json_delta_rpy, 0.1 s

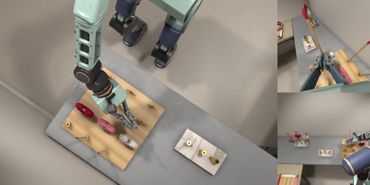R 505 227 965, 21 70 -68, 97 -25 3, 4. Base. Camera 516 261 2158, -10 -6 -99, -57 82 0

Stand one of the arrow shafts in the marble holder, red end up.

{"arm": {"position": {"x": -8.7, "y": 22.3, "z": 0.5}, "rotation": {"roll": -1.1, "pitch": -0.1, "yaw": 0.7}, "grip": 0.00}}
